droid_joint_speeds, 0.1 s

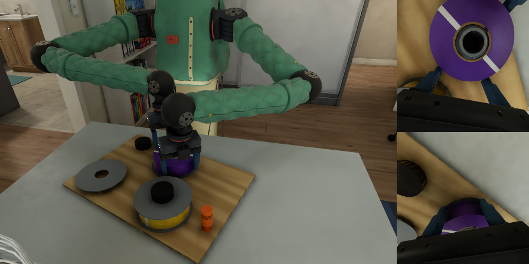R joints 85 20 -93 102 -105 78 50, 721 126 40, 18 12 -98, -55 83 0, 71. L joints 71 38 -70 88 82 -99 -98, 831 200 41, -11 -7 -99, -56 83 0, 85. Torso joints 567. Camera 1398 407 534, -83 -22 -52, -24 97 -2

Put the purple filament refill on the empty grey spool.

[-0.01, 0.01, 0.01, 0.00, 0.01, -0.02, -0.01, 0.11, 0.00, 0.00, 0.00, -0.01, 0.00, 0.00, -0.01, 0.07, 0.000]
